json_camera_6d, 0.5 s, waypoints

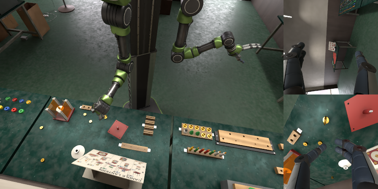R -334 167 1139, -15 58 80, 67 66 -35, 21, tips 0 -19 145, 12 19 147, -12 18 146. L 784 -291 1051, 98 20 6, -17 55 82, 126, tips 0 75 145, 12 -74 147, -12 -74 147. Base. Camera 1176, 3 -58 -81
{"right": {"position": [-0.334, 0.167, 1.139], "rotation": [0.731, -0.483, 0.482, 0.666, 0.660, -0.348], "gripper": 0.021, "thumb": [0.000, -0.019, 0.145], "index": [0.012, 0.019, 0.147], "middle": [-0.012, 0.018, 0.146]}, "left": {"position": [0.784, -0.291, 1.051], "rotation": [-0.131, 0.807, -0.575, -0.168, 0.554, 0.816], "gripper": 0.126, "thumb": [0.000, 0.075, 0.145], "index": [0.012, -0.074, 0.147], "middle": [-0.012, -0.074, 0.147]}, "base": [0.000, 0.000, 0.000]}

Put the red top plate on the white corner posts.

{"right": {"position": [-0.199, 0.246, 1.157], "rotation": [0.237, -0.786, 0.571, 0.971, 0.206, -0.119], "gripper": 0.021, "thumb": [0.000, -0.020, 0.145], "index": [0.012, 0.019, 0.147], "middle": [-0.012, 0.018, 0.146]}, "left": {"position": [0.784, -0.291, 1.051], "rotation": [-0.132, 0.807, -0.575, -0.169, 0.554, 0.815], "gripper": 0.126, "thumb": [0.000, 0.075, 0.145], "index": [0.012, -0.074, 0.147], "middle": [-0.012, -0.074, 0.147]}, "base": [0.000, 0.000, 0.000]}
